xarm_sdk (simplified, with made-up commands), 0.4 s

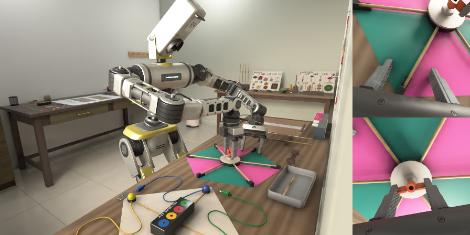R 371 89 50, 0 0 -100, 92 -39 0, 47. L 379 242 16, 18 -57 -80, -95 -30 0, 69. Base. Camera 877 -643 419, -74 63 -24, 66 75 -3
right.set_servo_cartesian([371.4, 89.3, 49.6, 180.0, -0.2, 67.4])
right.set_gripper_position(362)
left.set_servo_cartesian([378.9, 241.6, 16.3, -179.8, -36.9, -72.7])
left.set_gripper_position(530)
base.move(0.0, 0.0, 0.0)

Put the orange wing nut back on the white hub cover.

right.set_servo_cartesian([372.3, 89.5, 46.8, 179.9, -0.1, 40.2])
right.set_gripper_position(300)
left.set_servo_cartesian([376.9, 242.0, 4.4, -179.9, -36.0, -72.7])
left.set_gripper_position(528)
base.move(0.1, 0.0, 0.0)
